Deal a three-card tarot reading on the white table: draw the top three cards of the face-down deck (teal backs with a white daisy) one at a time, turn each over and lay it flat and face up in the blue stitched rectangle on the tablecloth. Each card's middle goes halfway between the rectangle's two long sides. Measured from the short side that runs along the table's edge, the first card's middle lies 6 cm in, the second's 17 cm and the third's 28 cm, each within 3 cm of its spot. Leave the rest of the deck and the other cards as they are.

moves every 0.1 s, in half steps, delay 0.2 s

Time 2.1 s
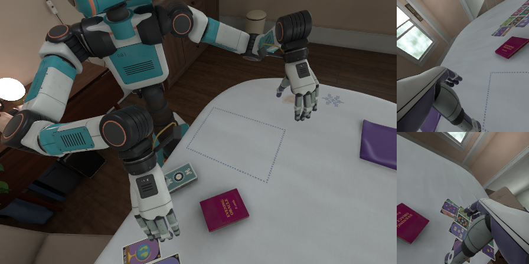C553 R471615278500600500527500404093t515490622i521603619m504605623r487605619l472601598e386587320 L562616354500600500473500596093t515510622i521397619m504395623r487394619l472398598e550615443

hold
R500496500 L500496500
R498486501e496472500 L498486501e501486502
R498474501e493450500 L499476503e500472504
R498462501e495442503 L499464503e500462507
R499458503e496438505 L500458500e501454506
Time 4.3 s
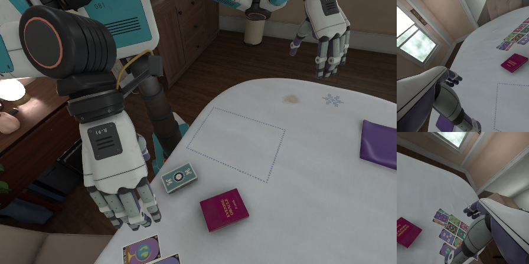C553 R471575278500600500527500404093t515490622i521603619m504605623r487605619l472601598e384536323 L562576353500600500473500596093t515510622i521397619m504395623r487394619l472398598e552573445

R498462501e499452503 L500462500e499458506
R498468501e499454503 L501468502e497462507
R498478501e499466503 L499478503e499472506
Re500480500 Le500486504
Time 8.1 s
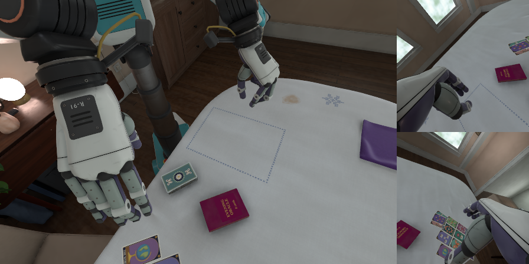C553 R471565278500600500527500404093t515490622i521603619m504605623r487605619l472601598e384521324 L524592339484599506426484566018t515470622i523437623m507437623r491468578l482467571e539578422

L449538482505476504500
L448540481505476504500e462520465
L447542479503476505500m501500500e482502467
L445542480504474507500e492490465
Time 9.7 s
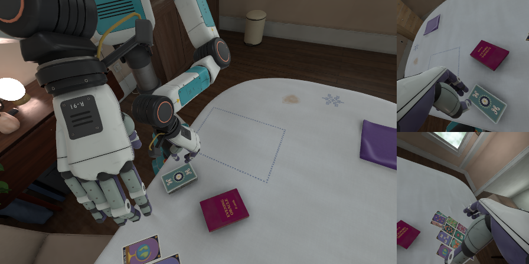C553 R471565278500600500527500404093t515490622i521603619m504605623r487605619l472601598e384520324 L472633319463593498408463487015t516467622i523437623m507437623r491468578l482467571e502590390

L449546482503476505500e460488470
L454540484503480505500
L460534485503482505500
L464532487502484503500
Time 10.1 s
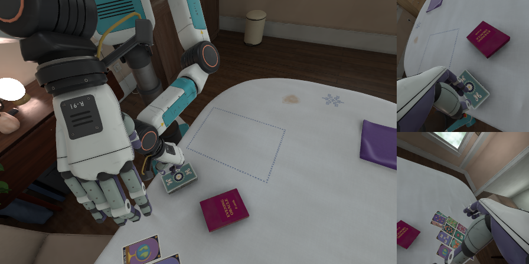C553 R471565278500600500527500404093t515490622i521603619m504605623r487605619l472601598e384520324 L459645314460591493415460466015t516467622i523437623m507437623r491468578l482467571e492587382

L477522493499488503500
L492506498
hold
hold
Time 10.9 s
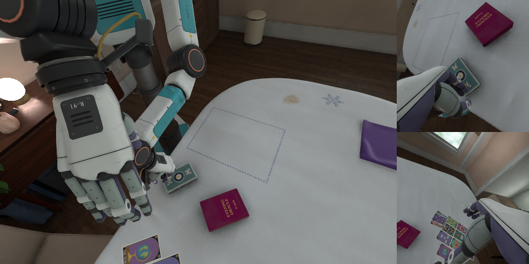C553 R471565278500600500527500404093t515490622i521603619m504605623r487605619l472601598e384520324 L451653311458590489421458455015t516467622i523437623m507437623r491468578l482467571e482586379

L500506500e506490491
L502504499e506494494
hold
hold
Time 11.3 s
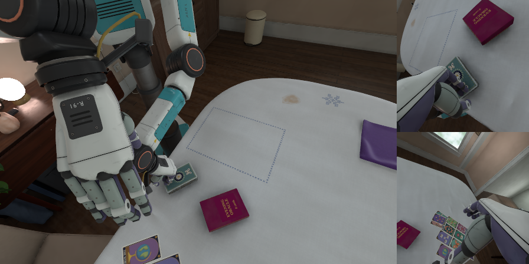C553 R471565278500600500527500404093t515490622i521603619m504605623r487605619l472601598e384520324 L451656311458590489421458455015t516467622i523437623m507437623r491468578l482467571e482585378

hold
hold
hold
hold
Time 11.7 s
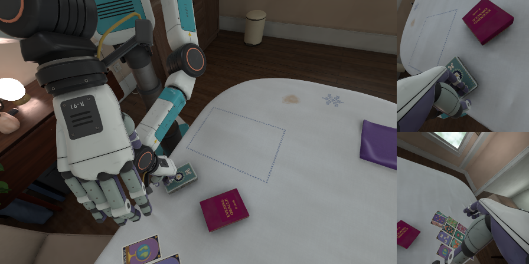C553 R471565278500600500527500404093t515490622i521603619m504605623r487605619l472601598e384520324 L451656310458590489421458455015t516467622i523438623m507437623r491468578l482467571e483585377

Li501499500
hold
hold
L497496499
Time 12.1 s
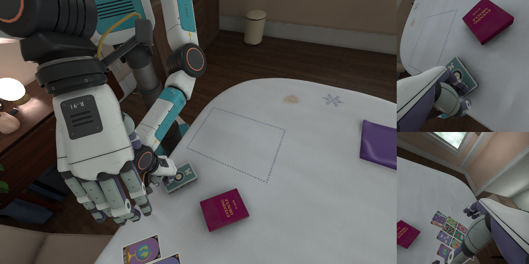C553 R471565278500600500527500404093t515490622i521603619m504605623r487605619l472601598e384520324 L451656310458590489421458455015t516467622i523438622m507437623r491468578l482467571e483585377

L494492499
L488494496
L485500495e492488486
L491504496e496488486
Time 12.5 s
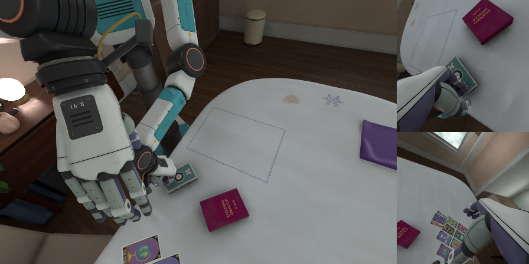C553 R471565278500600500527500404093t515490622i521603619m504605623r487605619l472601598e384520324 L451656310458590489421458455015t516468622i524437622m507437623r491468578l482467571e482585377

L499504498e502494492
L504502502
L509500504
L509498506
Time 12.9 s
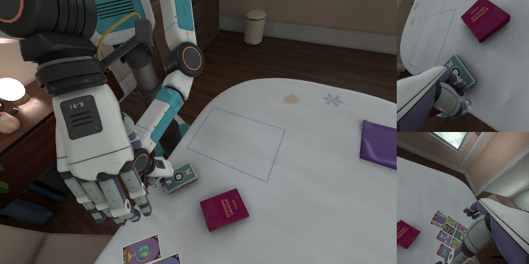C553 R471565278500600500527500404093t515490622i521603619m504605623r487605619l472601598e384520324 L449657309458590489421458455015t516468622i524437622m507437623r491468578l482467571e481583375

L509498506
L510500505
L510500505
hold
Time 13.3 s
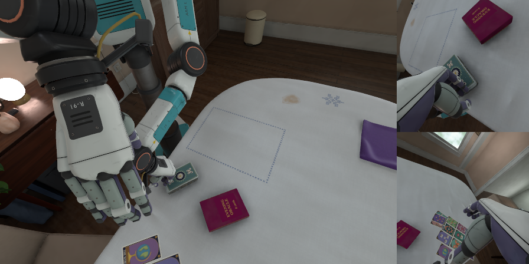C553 R471565278500600500527500404093t515490622i521603619m504605623r487605619l472601598e384520324 L451656310458590489421458455015t516468622i524437622m507437623r491468578l482467571e484584376

Li499500500
hold
hold
hold
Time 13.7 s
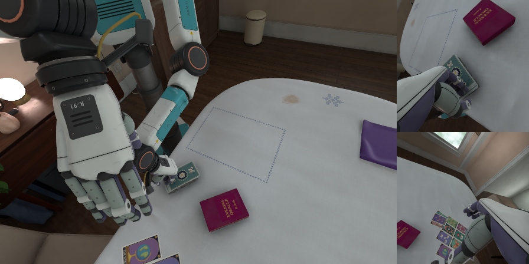C553 R471565278500600500527500404093t515490622i521603619m504605623r487605619l472601598e384520324 L452657311458590489421458455015t516468622i524437622m507437623r491468578l482467571e485584377

hold
hold
Li501500501
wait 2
L504498502
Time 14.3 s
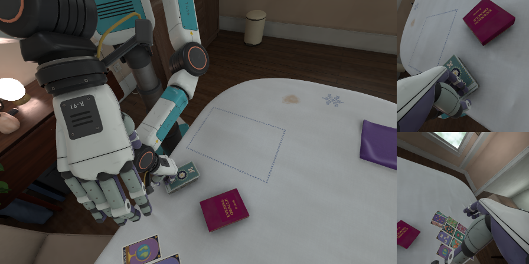C553 R471565278500600500527500404093t515490622i521603619m504605623r487605619l472601598e384520324 L452657311458590489421458455015t516468622i523438623m507437623r491468578l482467571e485584377

L507498503
L508500505
L505500504
L504500502
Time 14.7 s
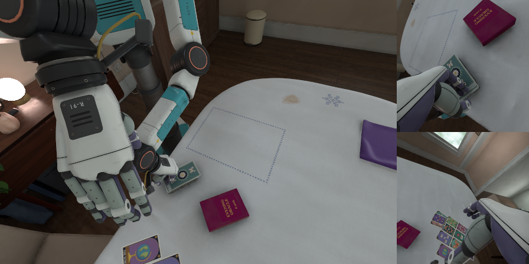C553 R471565278500600500527500404093t515490622i521603619m504605623r487605619l472601598e384521324 L453656311458590489421458455015t516468622i524438623m507437623r491468578l482467571e486584377

hold
hold
hold
hold
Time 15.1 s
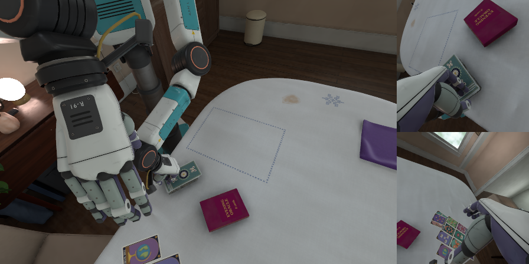C553 R471565278500600500527500404093t515490622i521603619m504605623r487605619l472601598e384520324 L454657311458590489421458455015t516468622i524438623m507437623r491468578l482467571e487585378

hold
hold
hold
hold
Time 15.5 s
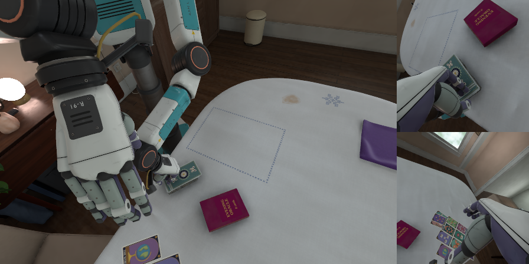C553 R471565278500600500527500404093t515490622i521603619m504605623r487605619l472601598e384520324 L454657312458590489421458455015t516468622i524438623m507437623r491468578l482467571e487585378

L504498502
L508498505
L510500505
L509500506
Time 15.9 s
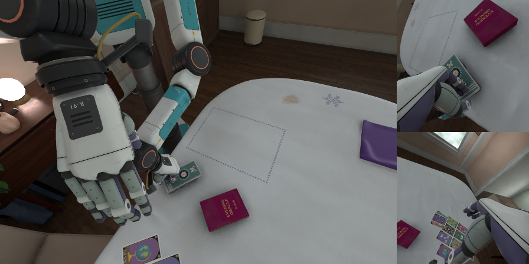C553 R471565278500600500527500404093t515490622i521603619m504605623r487605619l472601598e384520324 L454656312458590489421458455015t516468622i524438623m507437623r491468578l482467571e487585378

L510498508
L510500505
L507500503
hold
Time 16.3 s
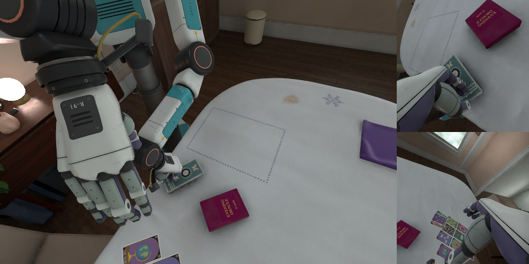C553 R471565278500600500527500404093t515490622i521603619m504605623r487605619l472601598e384521324 L456656313458590489421458455015t516468622i524438623m507437623r491468578l482467571e489585379

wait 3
Li499499500
hold
L502498503
L505498504i500499500
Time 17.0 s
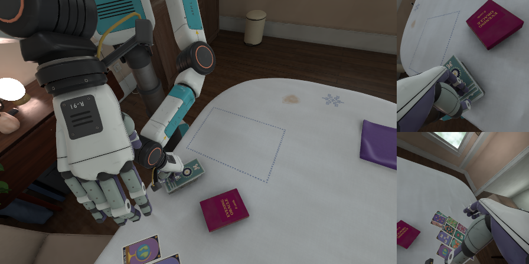C553 R471565278500600500527500404093t515490622i521603619m504605623r487605619l472601598e384520324 L457656313458590489421458455015t516468622i523438623m507437623r491468578l482467571e490586380

L509500504
L510500505
L509500506i501499500
L508500505
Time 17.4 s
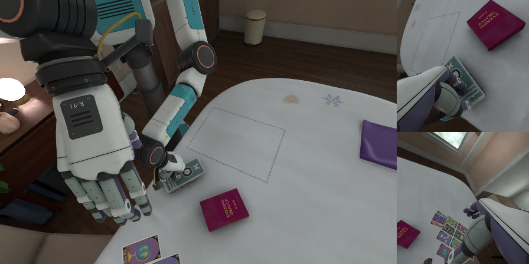C553 R471565278500600500527500404093t515490622i521603619m504605623r487605619l472601598e384520324 L458656314458590489421458455015t516468622i523438623m507437623r491468578l482467571e491586380

hold
hold
L501500502
hold
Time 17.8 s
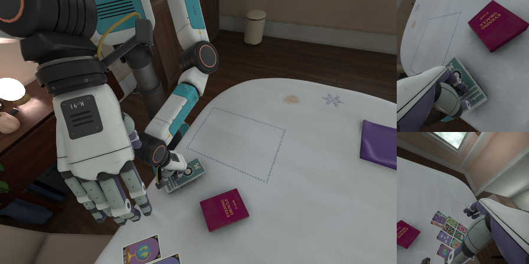C553 R471565278500600500527500404093t515490622i521603619m504605623r487605619l472601598e384520324 L460656315458590489421458455015t516468622i524438623m507437623r491468578l482467571e493586381

hold
Li500498500
hold
hold
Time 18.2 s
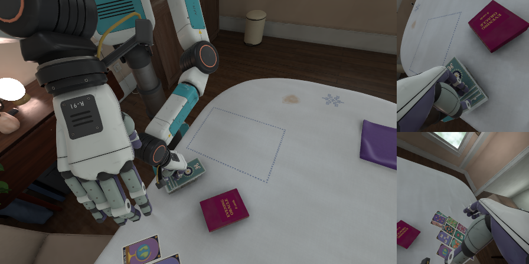C553 R471565278500600500527500404093t515490622i521603619m504605623r487605619l472601598e384520324 L460656315458590489421458455015t516468622i524438623m507437623r491468578l482467571e493586381

hold
hold
L497494499
L494492499
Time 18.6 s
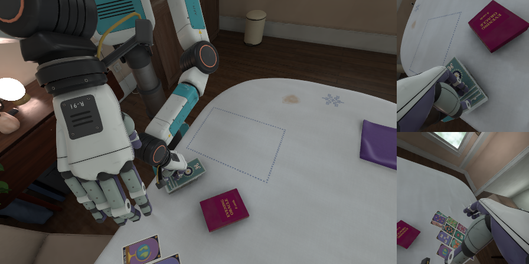C553 R471565278500600500527500404093t515490622i521603619m504605623r487605619l472601598e384521324 L460657315458590489421458455015t516468622i524437623m507437623r491468578l482467571e493586381

L491494496
L490500495i500501500
L492504495
L497504499
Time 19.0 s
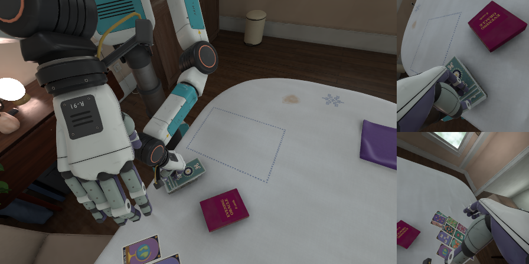C553 R471565278500600500527500404093t515490622i521603619m504605623r487605619l472601598e384520324 L459656314458590489421458455016t516468622i524437623m507437623r491468578l482467571e492586381

L503502501
L507500503
L508500505
L506500506
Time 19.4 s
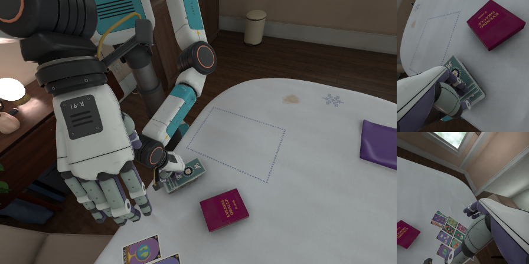C553 R471565278500600500527500404093t515490622i521603619m504605623r487605619l472601598e384520324 L458656314458590489421458455015t516468622i524438623m507437623r491468578l482467571e491586380

L506498506
L505498504i500499500
L504500502
hold
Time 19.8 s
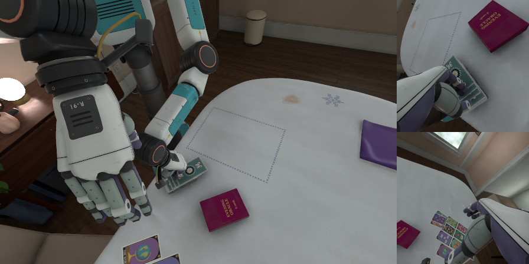C553 R471565278500600500527500404093t515490622i521603619m504605623r487605619l472601598e384520324 L460656315458590489421458455015t516468622i524438623m507437623r491468578l482467571e492586381

hold
hold
hold
hold
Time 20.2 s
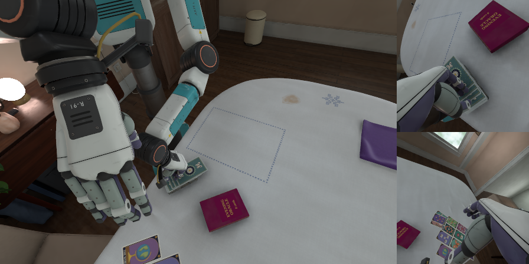C553 R471565278500600500527500404093t515490622i521603619m504605623r487605619l472601598e384520324 L460656315458590489421458455015t516468622i524438623m507437623r491468578l482467571e493587382

hold
hold
hold
L514484503498500504500
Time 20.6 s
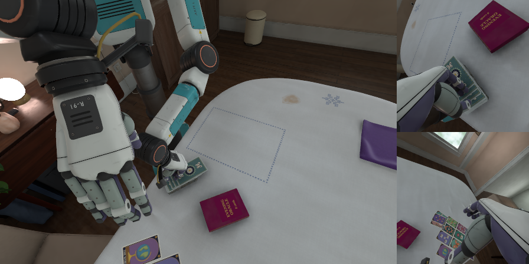C553 R471565278500600500527500404093t515490622i521603619m504605623r487605619l472601598e384520324 L460656315458590489421458455015t516468622i524438623m507437623r491468578l482467571e493587382

L529472505494498509500
L550476516490498514500e569506539
L563484529486498516500e581508558
L570488537487498517500e582508572
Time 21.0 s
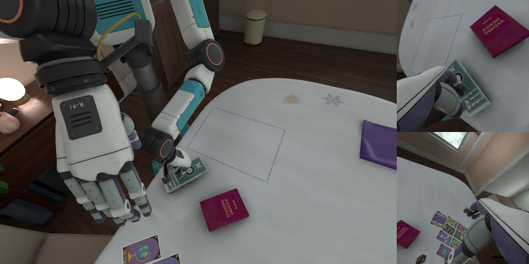C553 R471565278500600500527500404093t515490622i521603619m504605623r487605619l472601598e384520324 L464653316454588486424453456015t516468622i524438623m507437623r491468578l482467571e498587384

L569492542487498517500
L566500542485498521500
L561506538481498523500
L553510533480498524500
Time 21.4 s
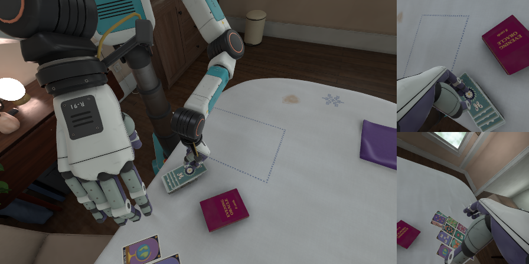C553 R471565278500600500527500404093t515490622i521603619m504605623r487605619l472601598e384521324 L479650324443579476431439461015t516468622i524438623m507437623r491468578l482467571e515589399

L545514526479498527500
L539520521481496523500
L532522518486496516500
L517514513494498509500
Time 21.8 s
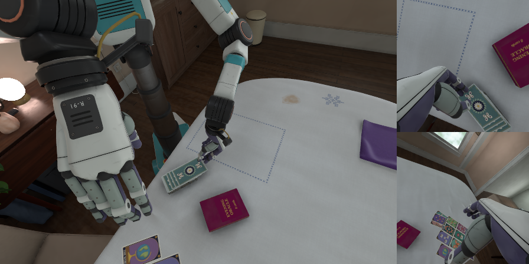C553 R471565278500600500527500404093t515490622i521603619m504605623r487605619l472601598e384521324 L490653330430562464446422470015t516468622i524438623m507437623r491468578l482467571e526589417

L505504504498500504500
hold
hold
L497510502
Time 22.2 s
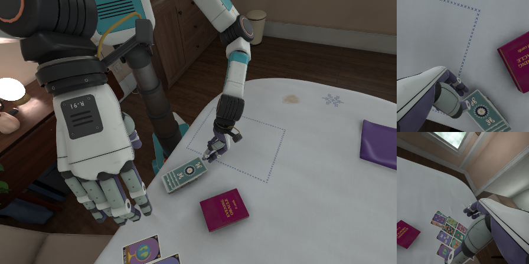C553 R471565278500600500527500404093t515490622i521603619m504605623r487605619l472601598e384521324 L493655331427556460451417474015t516468622i524438623m507437623r491468578l482467571e528589423

L493522500
L488524496
L484520493
L483510492
